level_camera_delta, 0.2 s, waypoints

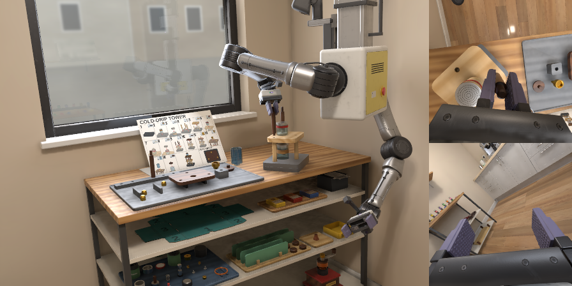R 497 662 1432, -56 -5 -82, -72 52 46, 94. L 258 264 1879, 10 86 -49, -98 0 -19, 18. Base. Camera 1344, -1 21 98, 100 6 0

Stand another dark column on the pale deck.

R500500500 L500513500500500500482 B500500500
